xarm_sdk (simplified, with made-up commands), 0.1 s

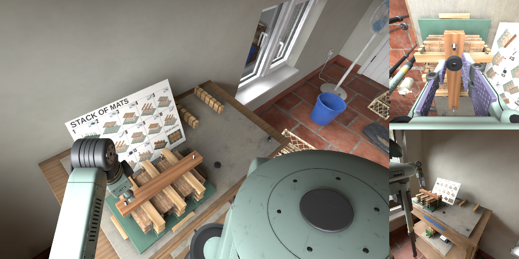R 515 -80 224, -10 -17 -98, 87 -50 0, 27. Base. Camera 294 171 891, 13 -64 -76, -94 -31 11
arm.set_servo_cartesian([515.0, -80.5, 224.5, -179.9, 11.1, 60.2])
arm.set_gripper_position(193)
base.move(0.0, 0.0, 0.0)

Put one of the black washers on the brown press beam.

arm.set_servo_cartesian([518.7, -75.3, 216.4, -179.9, 11.1, 60.2])
arm.set_gripper_position(0)
base.move(-0.1, -0.1, 0.0)
